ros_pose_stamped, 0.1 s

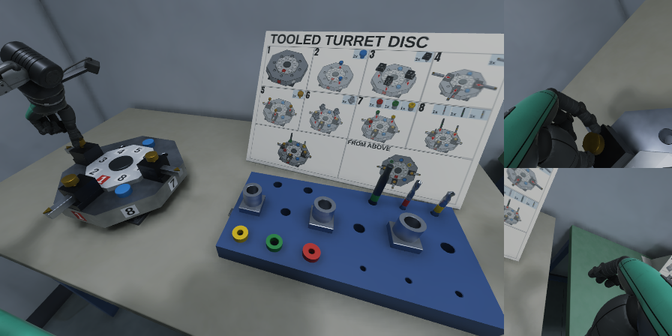R 372 -401 306, 0 1 -100, 90 -43 0, 96, tips 15 -12 123, 21 106 124, 4 106 125, -13 107 122, -28 104 102. L 472 623 102, 0 0 -100, -26 -96 0, 6, tips 2 -30 125, 26 -59 125, 7 -44 68, -10 -42 61, -22 -41 56. Base. Head 17 32. Camera 153 26 385, 72 25 -64, 29 -96 -5
right_pose: {position: {x: 0.3724, y: -0.4011, z: 0.3059}, orientation: {x: -0.844, y: -0.536, z: -0.002, w: 0.004}}
right_gripper: {position: 0.0960}
right_thumb: {thumb_x: 0.0150, thumb_y: -0.0120, thumb_z: 0.1231}
right_index: {index_x: 0.0211, index_y: 0.1056, index_z: 0.1242}
right_middle: {middle_x: 0.0040, middle_y: 0.1063, middle_z: 0.1253}
right_ring: {ring_x: -0.0125, ring_y: 0.1067, ring_z: 0.1216}
right_little: {little_x: -0.0281, little_y: 0.1044, little_z: 0.1022}
left_pose: {position: {x: 0.4725, y: 0.6235, z: 0.1021}, orientation: {x: 0.991, y: -0.134, z: 0.000, w: 0.001}}
left_gripper: {position: 0.0063}
left_thumb: {thumb_x: 0.0023, thumb_y: -0.0303, thumb_z: 0.1248}
left_index: {index_x: 0.0261, index_y: -0.0587, index_z: 0.1254}
left_middle: {middle_x: 0.0066, middle_y: -0.0445, middle_z: 0.0684}
left_ring: {ring_x: -0.0098, ring_y: -0.0420, ring_z: 0.0615}
left_little: {little_x: -0.0217, little_y: -0.0410, little_z: 0.0558}
base: {forward: 0.0000, left: 0.0000, turn_left: 0.000}
head: {pan: 0.300, tilt: 0.555}

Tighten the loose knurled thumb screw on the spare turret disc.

right_pose: {position: {x: 0.3725, y: -0.4008, z: 0.3060}, orientation: {x: -0.844, y: -0.536, z: -0.002, w: 0.004}}
left_pose: {position: {x: 0.4722, y: 0.6245, z: 0.1016}, orientation: {x: 0.991, y: -0.134, z: 0.000, w: 0.001}}
left_gripper: {position: 0.0029}
left_thumb: {thumb_x: -0.0017, thumb_y: -0.0323, thumb_z: 0.1248}
left_index: {index_x: 0.0301, index_y: -0.0587, index_z: 0.1254}
left_middle: {middle_x: 0.0066, middle_y: -0.0446, middle_z: 0.0679}
left_little: {little_x: -0.0215, little_y: -0.0410, little_z: 0.0559}
